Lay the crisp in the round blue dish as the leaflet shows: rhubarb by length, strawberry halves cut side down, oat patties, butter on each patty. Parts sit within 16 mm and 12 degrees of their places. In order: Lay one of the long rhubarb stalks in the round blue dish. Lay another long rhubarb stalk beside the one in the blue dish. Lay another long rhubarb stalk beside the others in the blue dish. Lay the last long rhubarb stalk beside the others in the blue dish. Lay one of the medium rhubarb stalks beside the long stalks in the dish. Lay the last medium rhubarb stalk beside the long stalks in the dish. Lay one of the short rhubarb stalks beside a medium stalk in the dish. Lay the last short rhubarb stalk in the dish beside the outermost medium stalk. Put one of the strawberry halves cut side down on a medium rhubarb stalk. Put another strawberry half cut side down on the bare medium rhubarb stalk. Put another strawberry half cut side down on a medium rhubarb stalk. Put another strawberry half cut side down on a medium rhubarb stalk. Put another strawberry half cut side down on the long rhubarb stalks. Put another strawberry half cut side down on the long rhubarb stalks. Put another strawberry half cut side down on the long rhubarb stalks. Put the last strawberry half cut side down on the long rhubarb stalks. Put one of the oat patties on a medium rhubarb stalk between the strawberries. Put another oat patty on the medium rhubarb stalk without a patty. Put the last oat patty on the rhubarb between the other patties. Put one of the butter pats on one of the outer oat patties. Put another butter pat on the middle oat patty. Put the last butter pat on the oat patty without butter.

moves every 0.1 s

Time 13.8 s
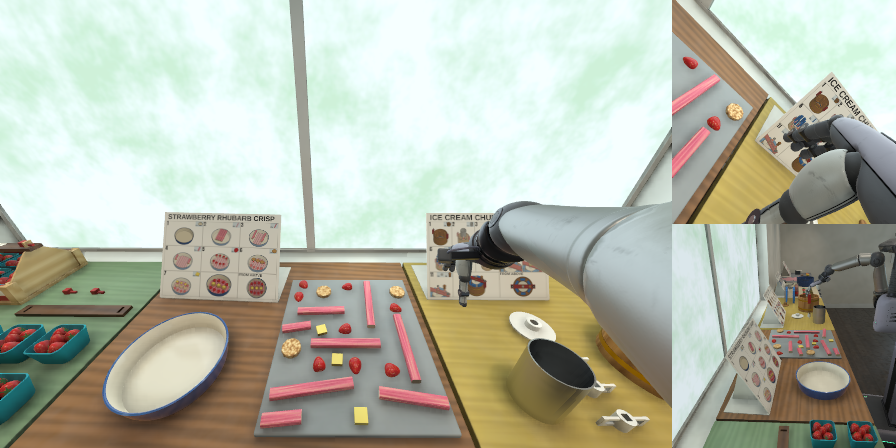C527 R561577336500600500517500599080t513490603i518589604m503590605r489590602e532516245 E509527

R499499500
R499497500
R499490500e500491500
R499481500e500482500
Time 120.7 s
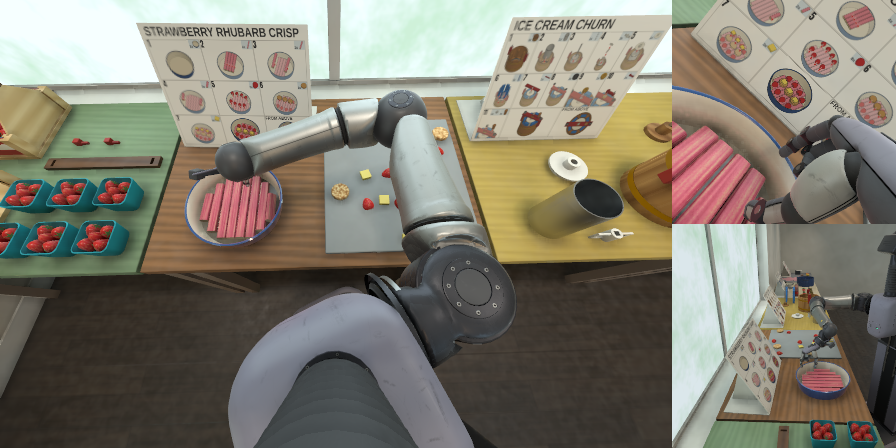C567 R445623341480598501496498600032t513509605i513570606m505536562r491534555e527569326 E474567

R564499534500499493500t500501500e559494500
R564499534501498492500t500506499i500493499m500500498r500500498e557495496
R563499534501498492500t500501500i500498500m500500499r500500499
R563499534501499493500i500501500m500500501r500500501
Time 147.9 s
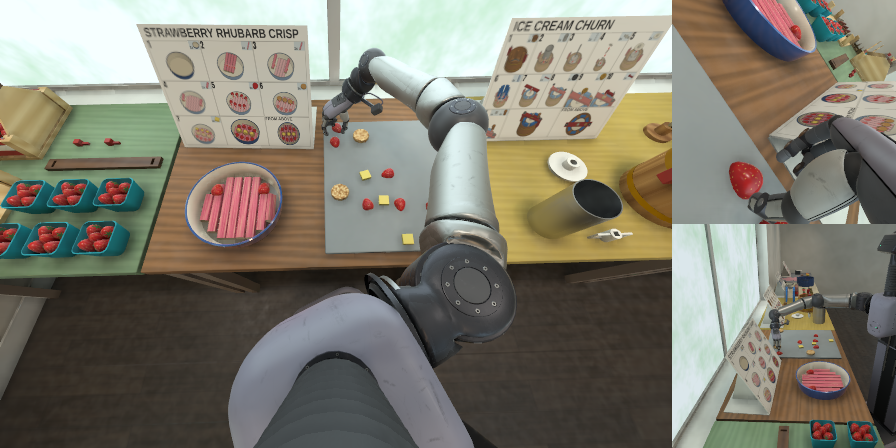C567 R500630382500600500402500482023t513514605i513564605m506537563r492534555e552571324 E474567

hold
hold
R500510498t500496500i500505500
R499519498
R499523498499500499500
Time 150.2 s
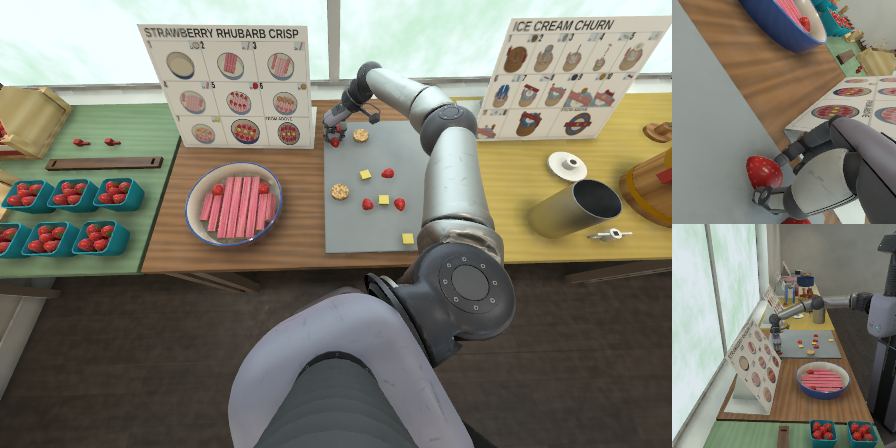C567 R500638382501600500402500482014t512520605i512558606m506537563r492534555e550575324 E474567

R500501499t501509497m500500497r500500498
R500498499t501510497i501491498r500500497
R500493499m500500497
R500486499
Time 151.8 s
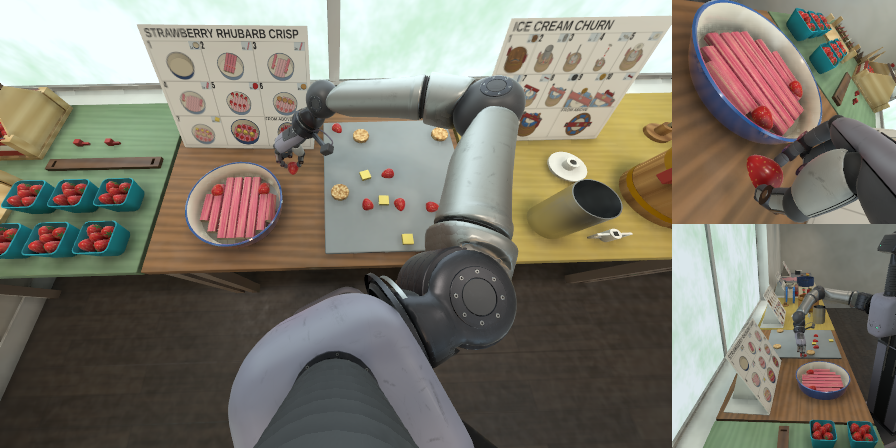C567 R469624345501600500401501489013t513522604i513557605m506537556r492535550e558561322 E474567

R447499451500503500500
R445499453500503501500
R444499455500503501500
R442500457499503501500e445485504
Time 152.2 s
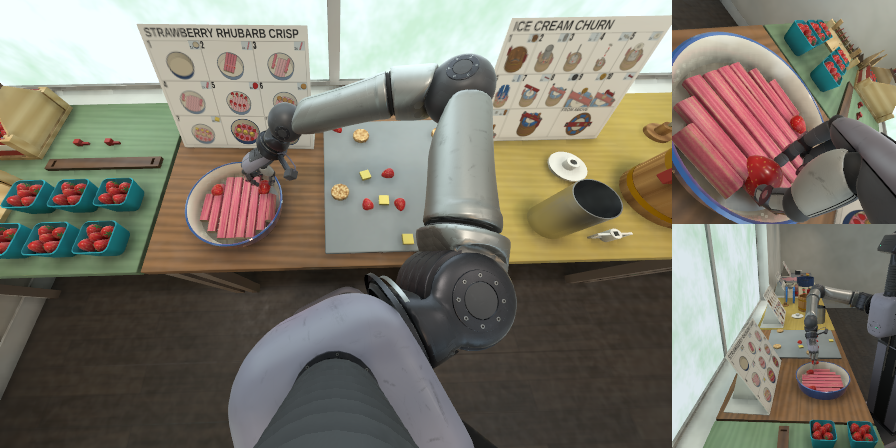C567 R451624330500600500400500493013t513522604i513557605m506537556r492535550e545555324 E474567

R441499459499503500500e441486500
R440500461500503500500e438488496
R439499464500503500500
R440499467500503500500
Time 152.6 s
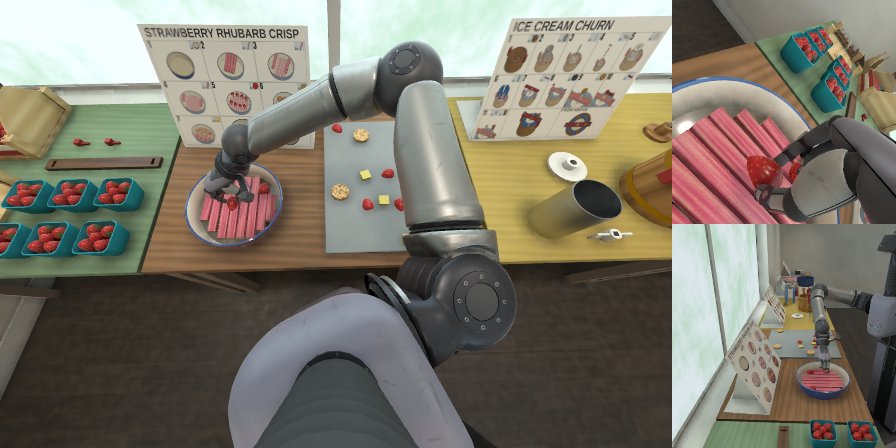C567 R432624318501600499400501496013t513522604i513557605m506537556r492535550e525551324 E474567

R444499470500503501500
R455499477
R468499483e470503490
R482499490
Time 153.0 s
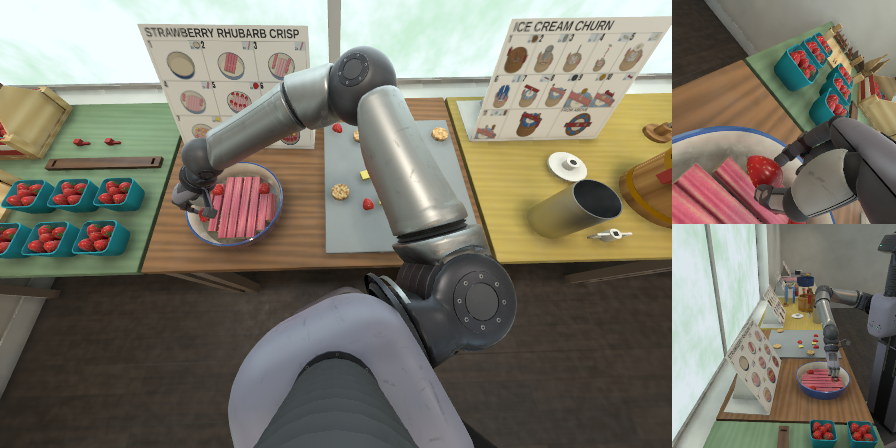C567 R418624311501600499400501498013t513522604i513557605m506537556r492535550e510550320 E474567

hold
hold
hold
hold
R500513499501500500500
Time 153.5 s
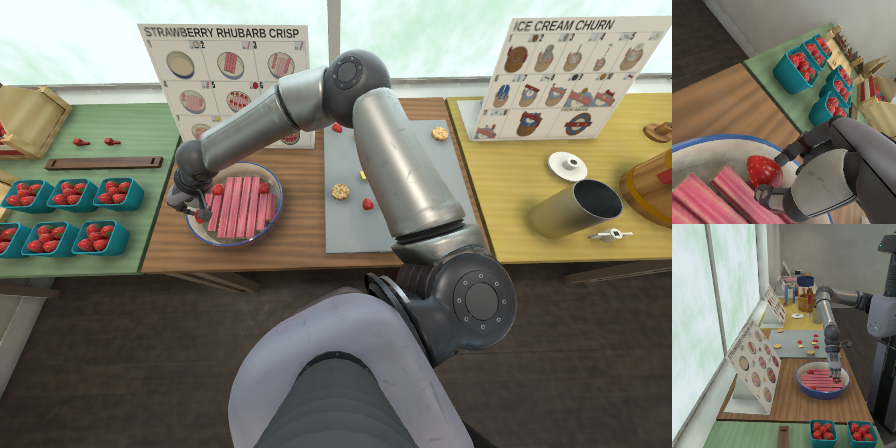C567 R416623310500600499400500498013t513522604i513557605m506537556r492535550e508551319 E474567

R500524500502500500500
R500530500
R500527499
R501520499
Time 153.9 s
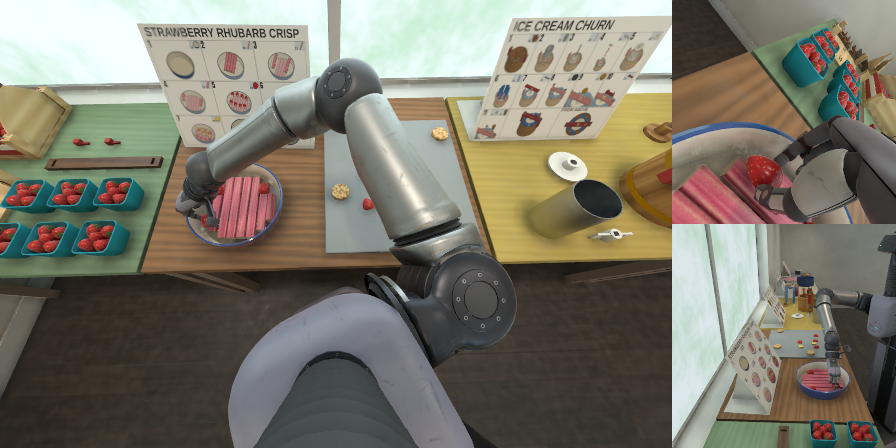C567 R416632311500600501400500498013t513522604i513557605m506537556r492535550e505553318 E474567

R501513499e498508501
R500507499
hold
hold
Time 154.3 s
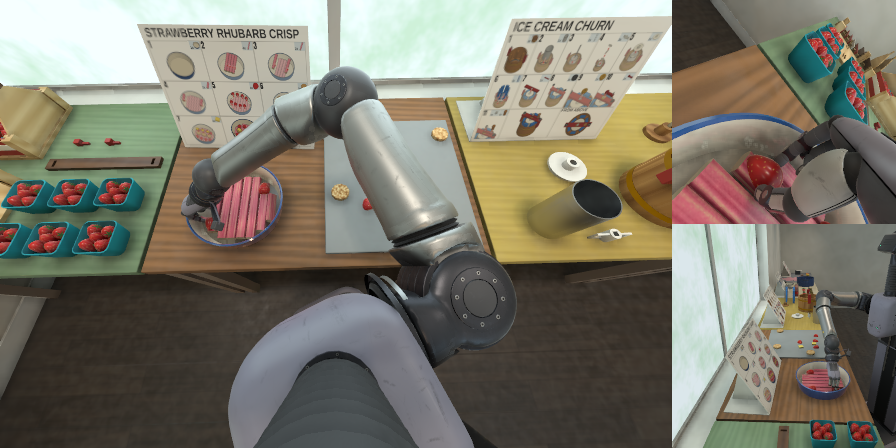C567 R416635311500600501400500498013t513522604i513557605m506537556r492535550e504555318 E474567

hold
R500498500t501506499i501493499
R500497500t500502500i500498500
R500494499t500499500i500501500
R500490499t500498500i500502500
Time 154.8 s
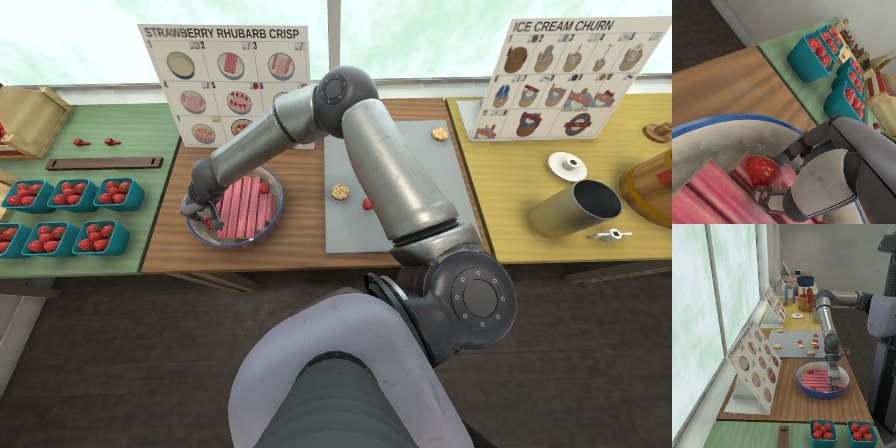C567 R416634311500600501400500498015t513520605i512559606m506537556r492535550e505555319 E474567

R500484499t500497500i500503500
R503479500t500494500i500505500m500500501r500500501
R517477501500499500500m500500503r500499503
R534478503500497500500m500500504r500499504
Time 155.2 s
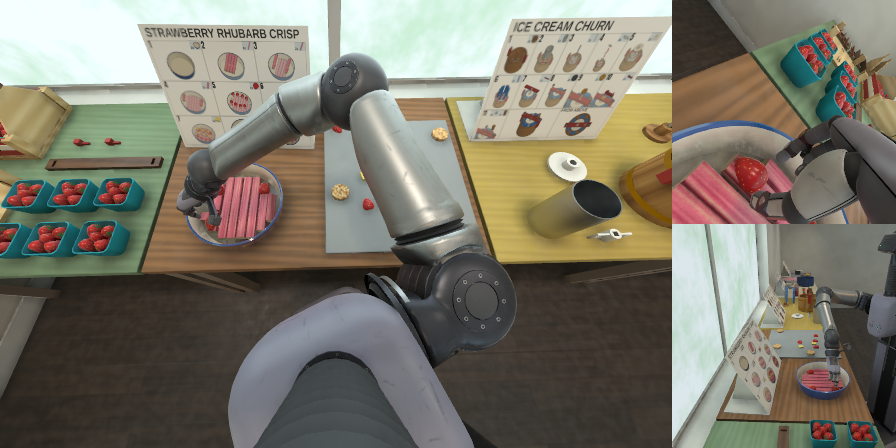C567 R419628311500600501400500498022t512515605i512563606m506537558r492534552e507552319 E474567

R552482505500496500500m500500504e551484512
R564487507500495500500r500500502e563488512
R571492508500495500500m499500502e571493510
R573496507500495500500e573496505
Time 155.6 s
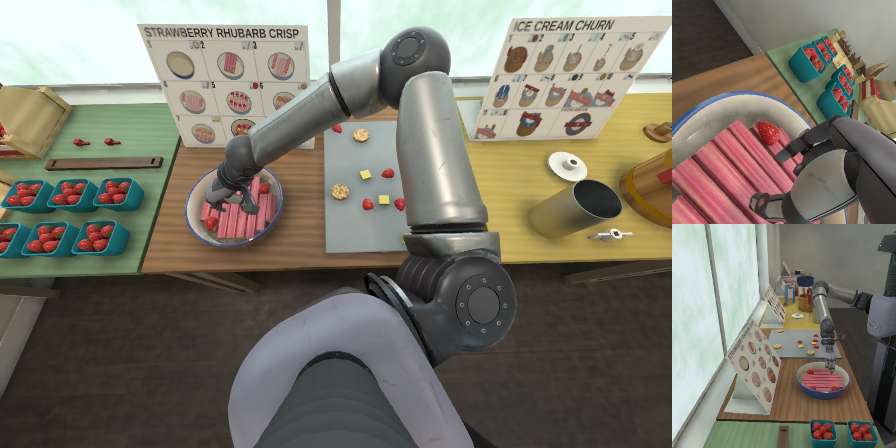C567 R439624314499600501400500493023t512515605i512564606m505537562r492534555e525547322 E474567

R574498507500495500500e576502500
R575499507500495499500e578507494
R575500507499495499500e580514488
R574500507499495499500e581519481
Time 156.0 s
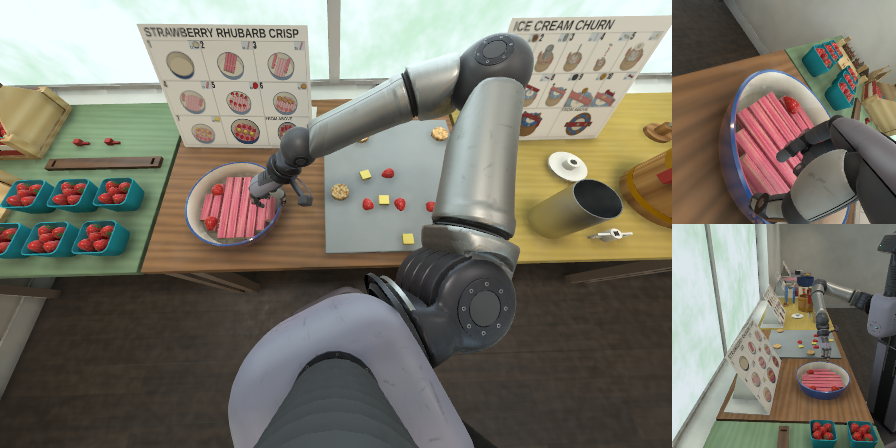C567 R463623316499600501401499487023t512515605i513564606m505537562r492534555e550548321 E474567

R574500507499494499500e581523473
R574500507500494499500e577528465
R574500507500494499500e573532457
R574500507500495499500
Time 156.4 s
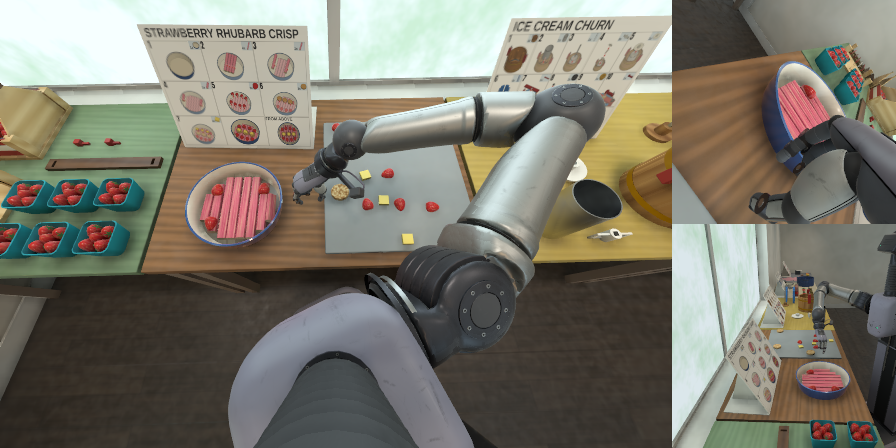C567 R488623319499600501402500482023t512515605i513564606m505537562r492534555e576556311 E474567

R574500507499495499500
R574500507499494499500
R574501507499494499500
R574502508499494499500
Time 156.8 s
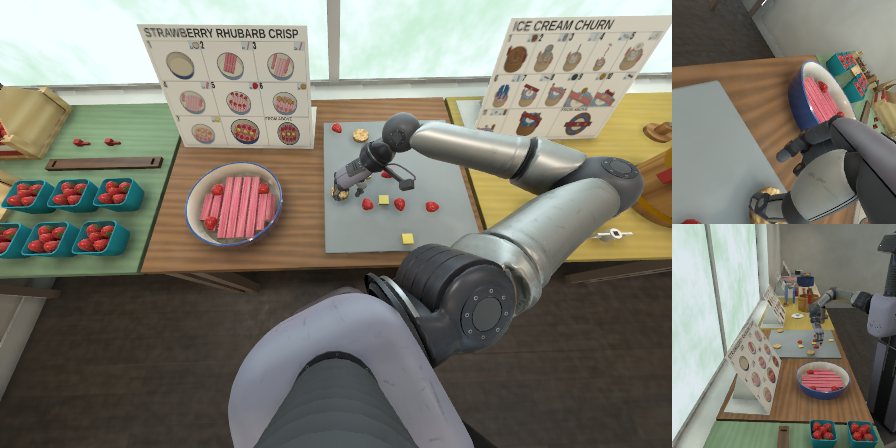C567 R511623322499600501403500476023t513515605i513564606m505537562r492534555e594569293 E474567

R574503508499495499500
R574505508500495499500
R571509507500495499500
R565513507499495499500
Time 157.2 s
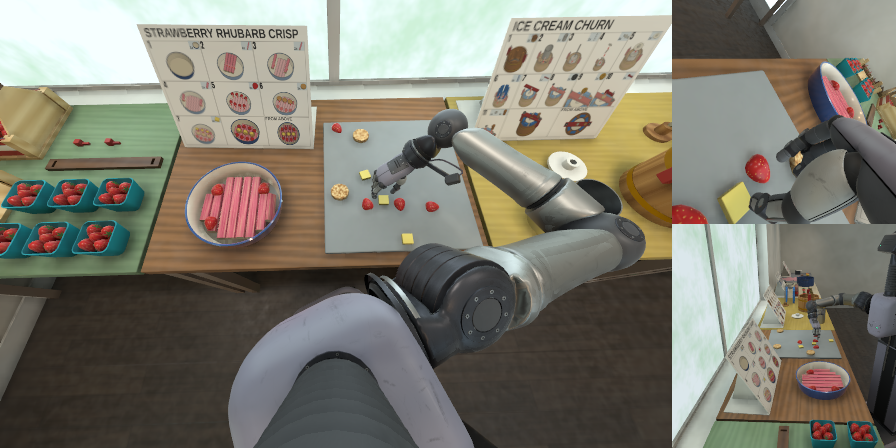C567 R535625324499600501404499471023t513515605i513564606m505537562r492534555e600581276 E474567

R550516505499496499500
R533517504
R518513502
R508507501500499499500
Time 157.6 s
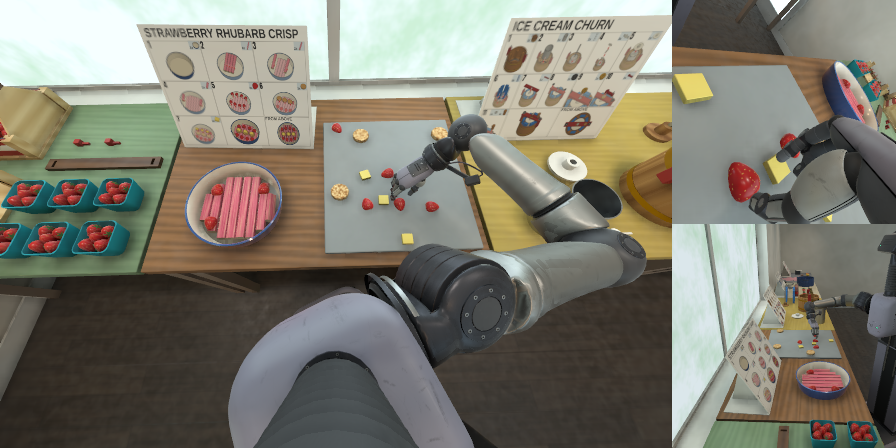C567 R546630326499600500405499468023t513515605i513564606m505537562r492534555e601583271 E474567

hold
hold
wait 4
R498500500
hold
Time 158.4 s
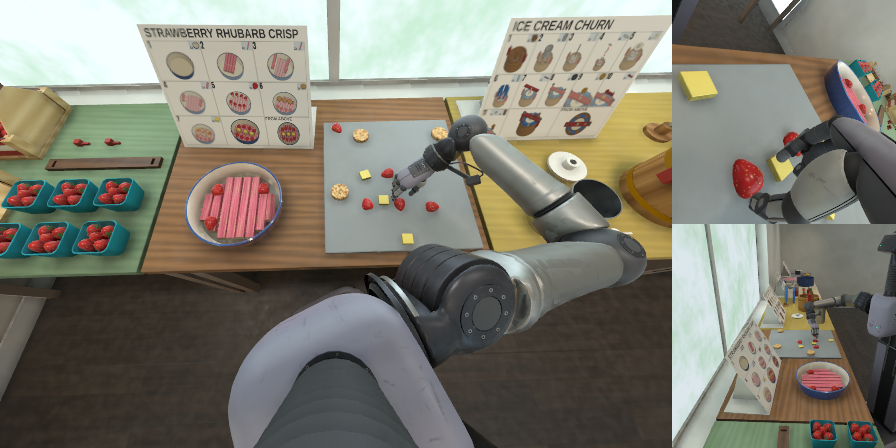C567 R546631326500600501405500467023t513515605i513564606m505537562r492534555e601583271 E474567

hold
hold
R501505500t500497500i500503500
R502510500499501499500
R502515500t500498500
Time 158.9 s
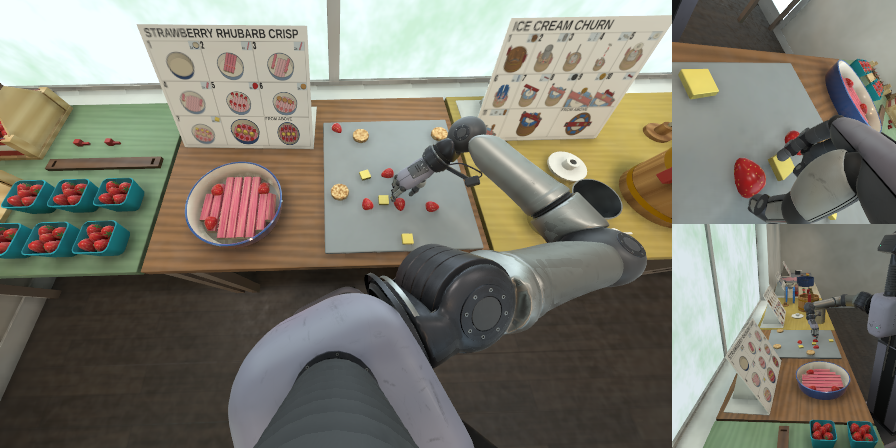C567 R546632326500600500405500467026t512513605i513566606m505537562r492534555e601583271 E474567

R501516500
R500515500
R499513500
R499508500
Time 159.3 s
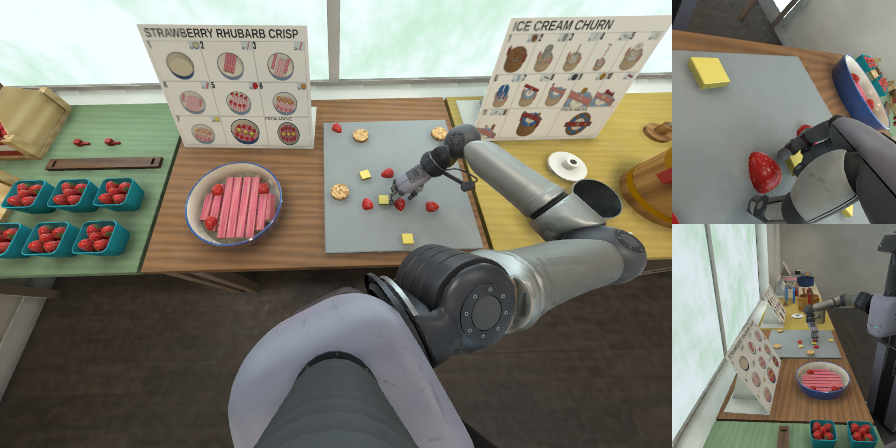C567 R547637326501600500405500468027t512512605i513567606m505537562r492534555e601583271 E474567

hold
hold
hold
R498501500t500506500i500495500
R497501499
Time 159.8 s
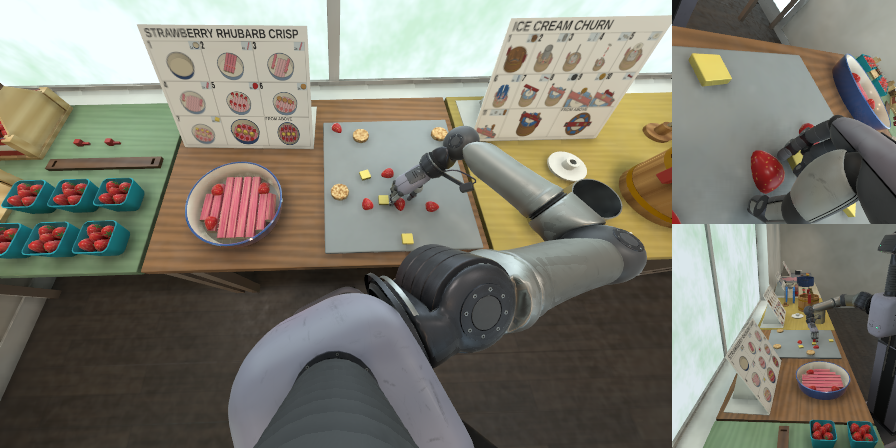C567 R547638326500600500405500468026t512513605i513566606m505537562r492534555e601583272 E474567

Ri500495500
Rt500505500i500494500
R499498500i500494500
R500493500t500504500i500493500
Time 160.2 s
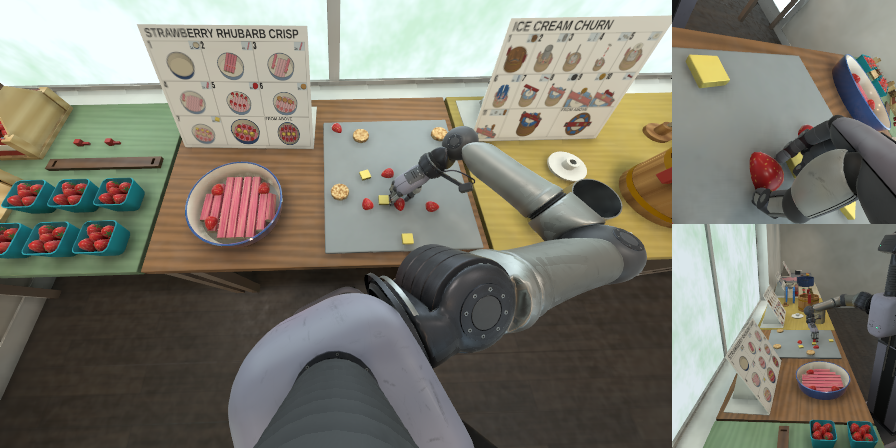C567 R546638326500600500405500468017t512520605i512562606m505537562r492534555e601583272 E474567

R500486500t500505500i500493500
R497479500t500505500i500493500
R486474503t500505500i500493500
R473471506t500505500i501492500
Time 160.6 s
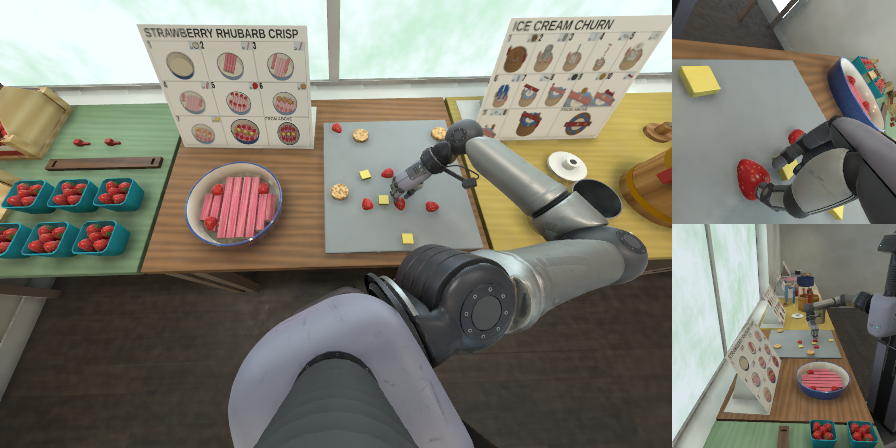C567 R545632326500600500405500468008t513525605i513554606m505537562r492534555e600582272 E474567

R456474510500501500500t500505500i501492500
R443480511t500505500i501492500
R434487510t500505500i501493499
R430491508500501500500t500505500
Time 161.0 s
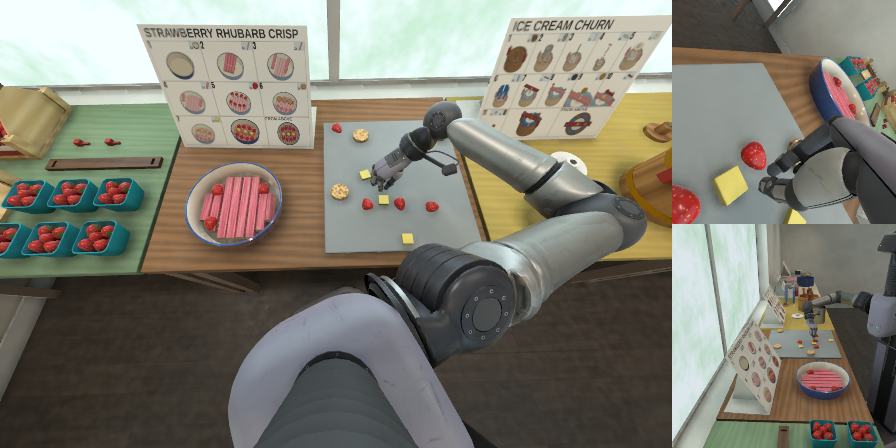C567 R529625329501600500405501469000t513531605i514544606m505537562r492534555e598575284 E474567

R429495505t500506500
R428497501500502501500t500503499i500497499
R428499497t500507497i501492497m500500499r500500499
R428500493500502501500t501505498i501495498m500500498r500500498
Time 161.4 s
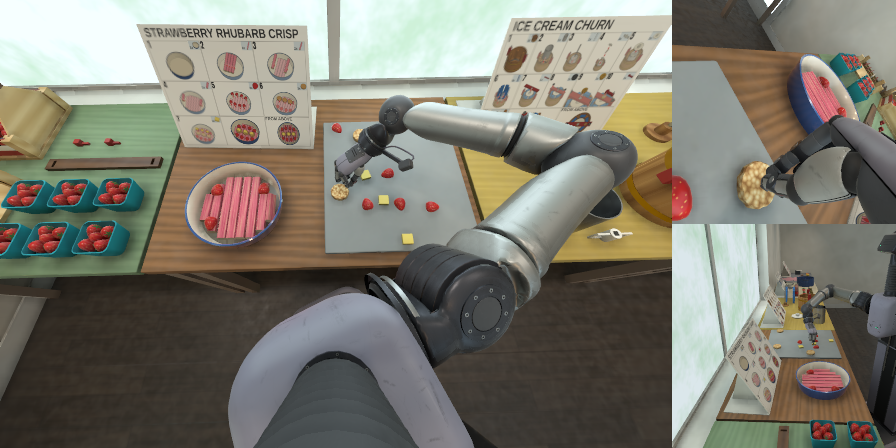C567 R506624331501600499405501470000t512533605i514542605m505537562r492534555e587563301 E474567

R429500489i501495498m501500497r500500498
R429500486r500500498e446477538
R430500482500501501500m500500498r500501498e444480533
R430500478500502501500i500496499m500500498e440482529
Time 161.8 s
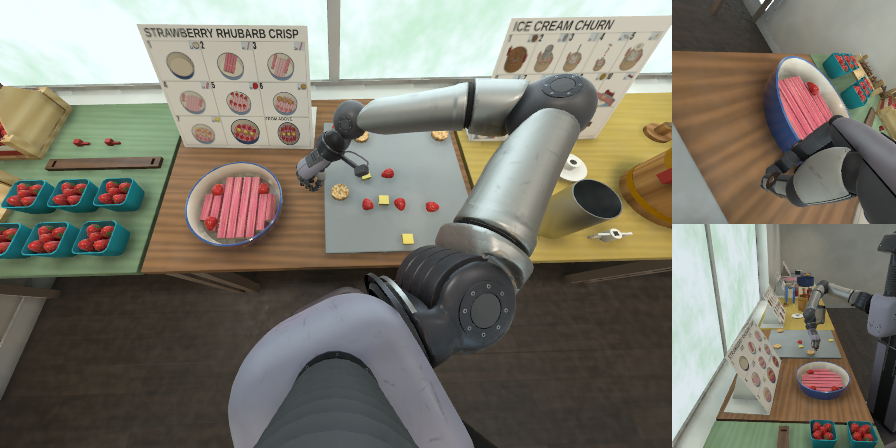C567 R484624327501600499404501471000t513533605i514542605m506537559r492534552e570554314 E474567

R432500474i501496499
R433500471t500504498r500500499
R437499470501501501500
R444499470
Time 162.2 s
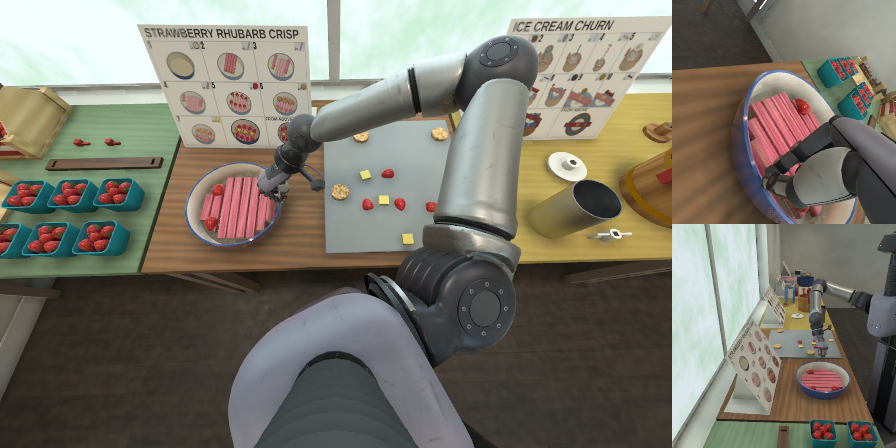C567 R462624319501600499404501473000t512533604i515542605m505537558r492535551e549547321 E474567

R456499474500501501500
R469500480
R482500488
Ri500497499
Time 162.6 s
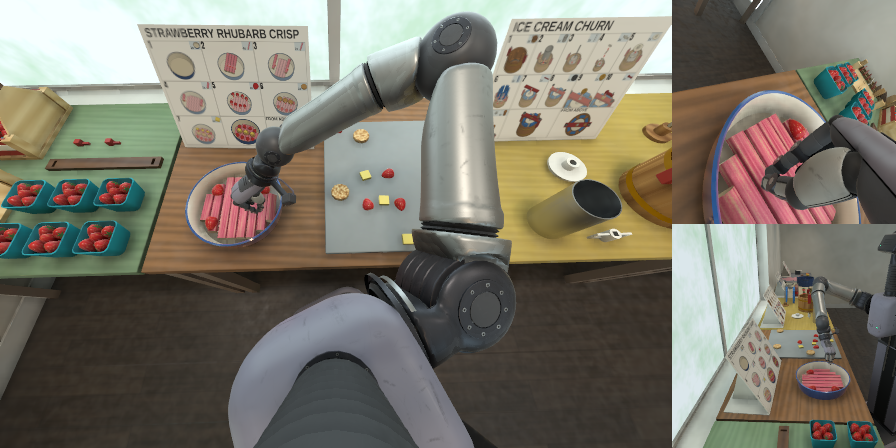C567 R451624312501600499404500473000t512533604i515542605m505537558r492535551e536543322 E474567

hold
Rt500504499
hold
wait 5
R509499500t500501499i501500500
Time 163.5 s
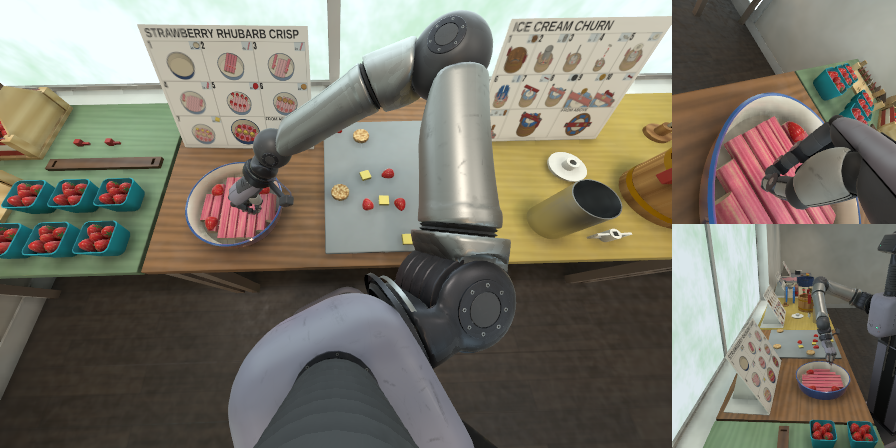C567 R450624312500600499404500473000t512533604i514542605m505537558r492535551e535543322 E474567

R520499502500499500500t500491500i499512502m500500502r500500502
R538499504501498500500t500479500i498523501m500500504r500499504e542508498
R552499507501497500500t500477500i498526501m500500504r500499504e558513495
R563499509500496500500t500484500i499520499
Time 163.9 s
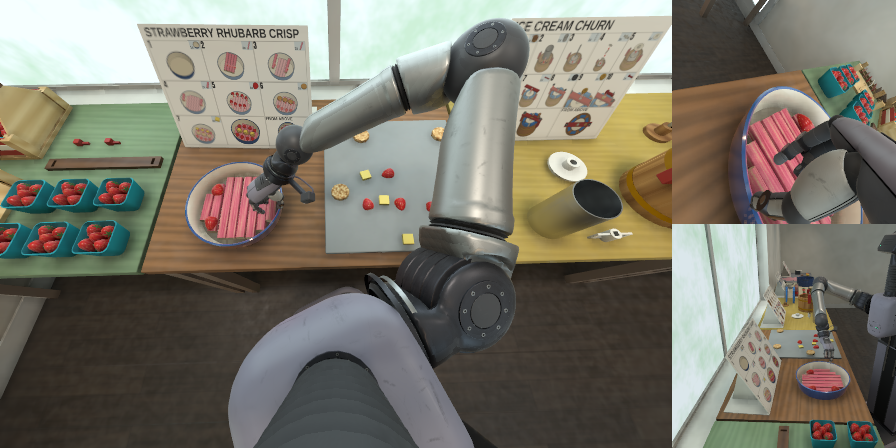C567 R462624314500600500404500471025t512513604i513564607m505537561r492534555e546544321 E474567

R568499510500496499500t500493500i499509499
R570499509500496499500i500502499
R570499509500496499500
R570499509500496500500i500500499
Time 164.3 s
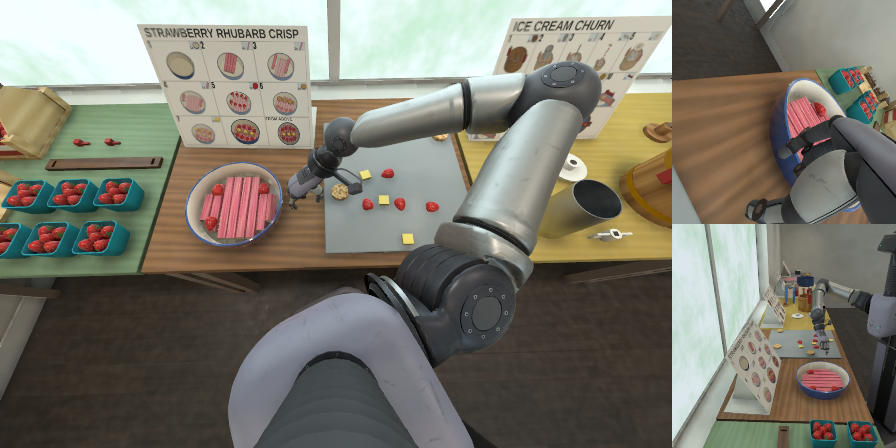C567 R485623317500600500405500467031t512509605i513569606m505537562r492534555e570551314 E474567

R570500509500496500500t501501500i500500499
R570500509500496499500
R570500509500496499500
R570500509
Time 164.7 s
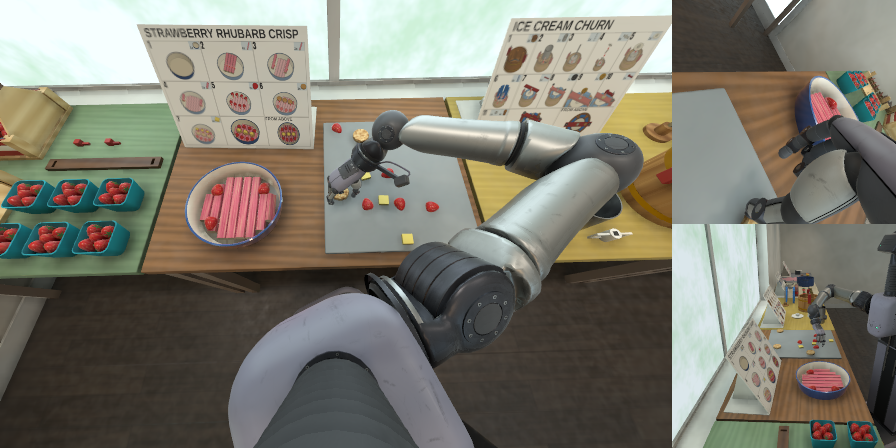C567 R508623320500600501407500464031t513509605i513569605m505537562r492534555e590564298 E474567

R571502509499497499500e530550446
R571503510
R571506510499498499500
R567509510
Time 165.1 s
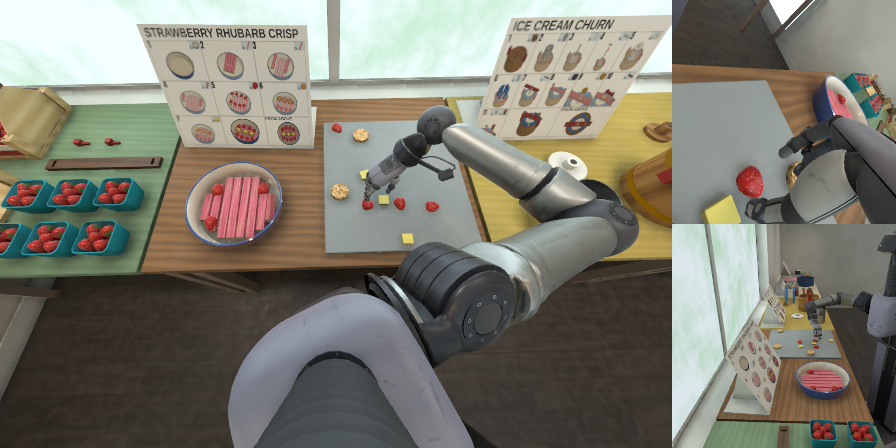C567 R531624324499600500408499461031t513510605i513569605m505537562r492534555e598579281 E474567

R561513509
R546515507500499498500
R530515504
R516511502
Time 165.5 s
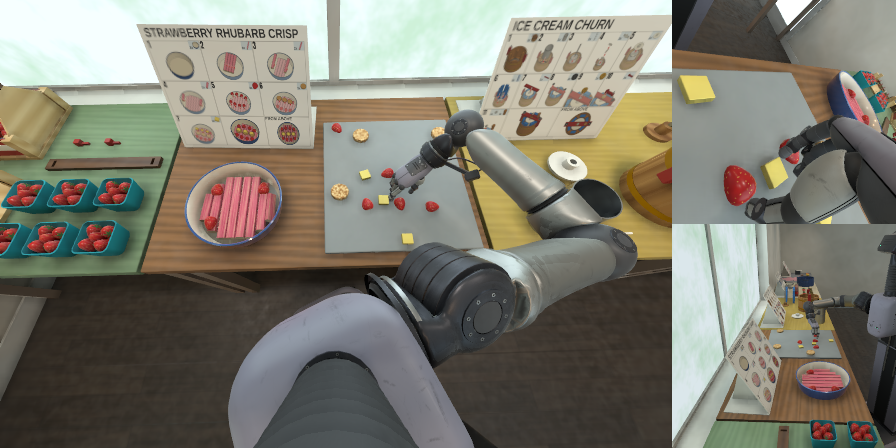C567 R545629325500600500408500461031t513510605i513569605m505537562r492534555e600584273 E474567

hold
R502502501
R500500501500500500500
hold
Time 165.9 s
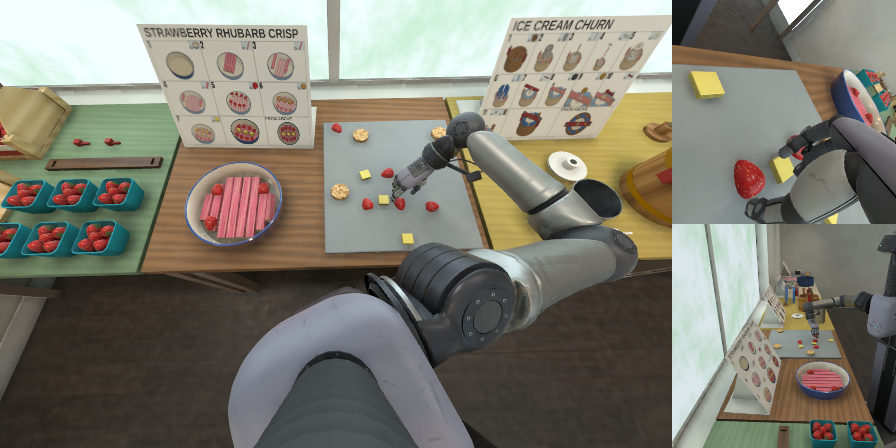C567 R547630326500600500408500460031t513510605i513569605m505537562r492534555e600584272 E474567

hold
R499505500t500503500i500497500
R500511500t500507500i500493500m500500499r500500499
R500515500t500502500i500498500m500500501r500500501
R500516500m500500501r500500501
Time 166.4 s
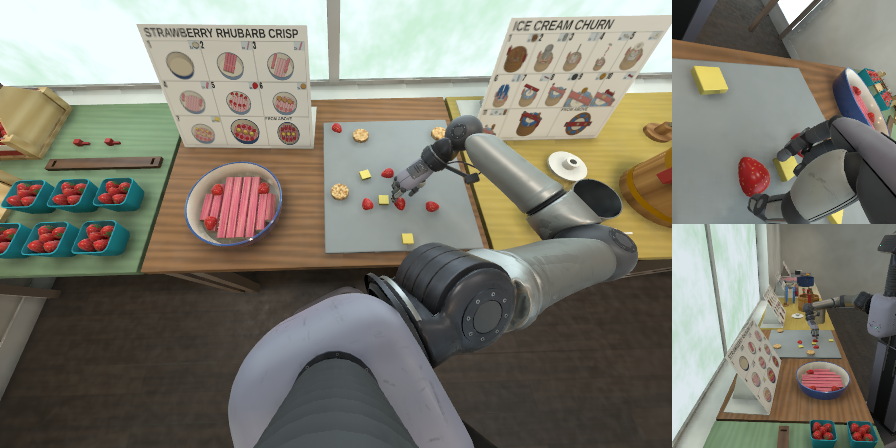C567 R547633326500600500408500460024t513514605i513564605m505537562r492534555e600584273 E474567

R499515501
R499513500500501500500
R499509500
hold
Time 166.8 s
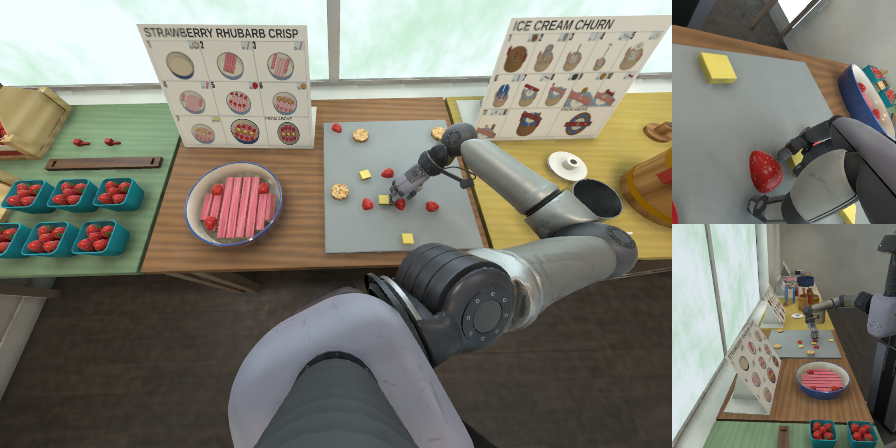C567 R547638326500600500408500461027t513512605i513566605m505537563r492534556e600584273 E474567

hold
hold
Rt500504500i500496500
Rt500505500
Ri500495500
